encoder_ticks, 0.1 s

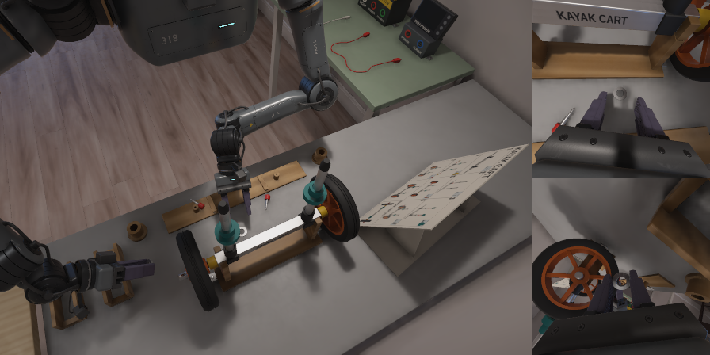R joints 65 71 -108 90 -26 41 -20, 399 -319 97, 5 79 -61, -70 -41 -59, 31. L joints 24 15 -99 104 70 -69 -161, 346 -41 64, 64 -14 -76, -21 -98 0, 50. Torso joints 574. Base. Camera 723 -185 885, -46 28 -84, 46 89 4
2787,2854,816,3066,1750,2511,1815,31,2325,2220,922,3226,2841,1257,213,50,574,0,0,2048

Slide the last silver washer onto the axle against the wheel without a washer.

2740,2814,840,2984,1822,2634,1807,0,2324,2220,922,3227,2841,1258,213,50,574,0,0,2048
